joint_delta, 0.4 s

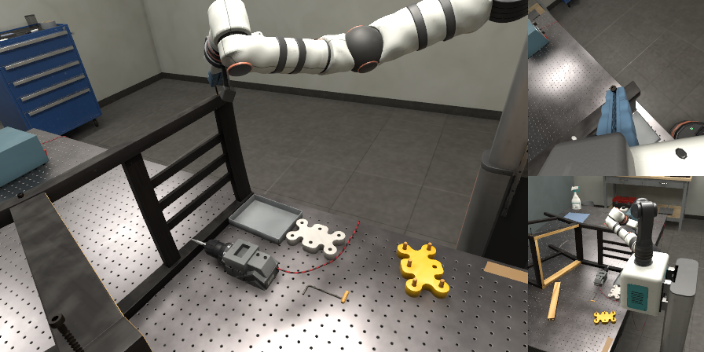R joints 37 59 54 -4 -101 76, 272 -703 367, -40 -61 -68, -86 50 6, 3. Torso joints 898. Camera 876 -182 627, -68 -47 -56, -51 86 -10

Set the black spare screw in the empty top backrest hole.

R474524524559500494497
